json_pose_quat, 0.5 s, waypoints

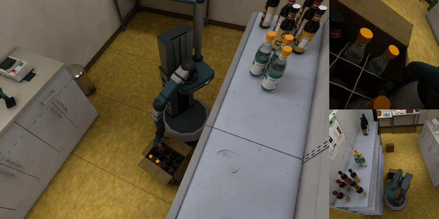R 140 -399 255, 2 21 -98, 9 -98 -20, 26, tips 15 24 124, 21 65 125, 4 66 125. Base. Camera 900 -599 2104, -49 21 -85, 53 84 -10
{"arm": {"position": [0.140, -0.399, 0.255], "rotation": [0.103, -0.994, -0.042, -0.013], "gripper": 0.026, "thumb": [0.015, 0.024, 0.124], "index": [0.021, 0.065, 0.125], "middle": [0.004, 0.066, 0.125]}, "base": [0.000, 0.000, 0.000]}

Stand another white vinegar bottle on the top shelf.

{"arm": {"position": [0.139, -0.397, 0.275], "rotation": [0.105, -0.993, -0.043, -0.013], "gripper": 0.011, "thumb": [0.017, 0.047, 0.118], "index": [0.021, 0.049, 0.120], "middle": [0.004, 0.060, 0.123]}}
